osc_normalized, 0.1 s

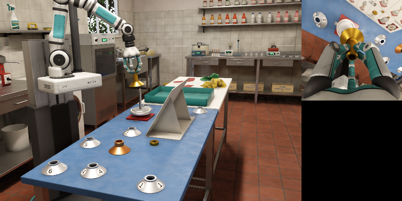R 322 347 315, 9 11 -99, -2 -99 -11, 24, tips 0 -19 147, 19 -6 147, 12 17 146, -12 16 146, -19 -6 147. Base. Camera 1561 -839 543, -66 71 -24, 73 68 -2

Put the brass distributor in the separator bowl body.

[-0.013, 0.088, -0.030, -0.050, 0.033, 0.030, 0.88, 0.000, 0.000, 0.000, 0.000, 0.000, 0.000, 0.000, 0.000, 0.000, 0.000, 0.000, 0.000, 0.000, 0.000, 0.000, 0.000, 0.000, 0.000]
